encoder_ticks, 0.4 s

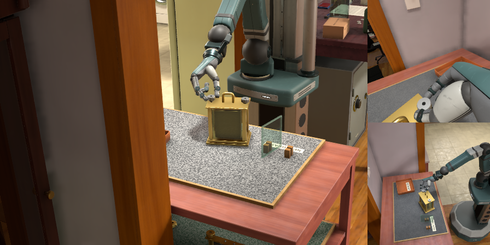R joints -14 7 113 5 68, 628 185 163, 36 67 -65, 83 -55 -10, 11, tips 15 29 125, 16 66 125, 6 44 74. Torso joints 479. Base. Camera 2008 1218 897, -69 -58 -43, -62 78 -5
1883,2130,3331,2110,2819,11,15,29,125,16,66,125,6,44,74,479,0,0,2048

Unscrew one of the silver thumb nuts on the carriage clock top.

1882,2167,3212,2305,2663,0,16,40,121,16,56,123,6,44,71,479,0,0,2048
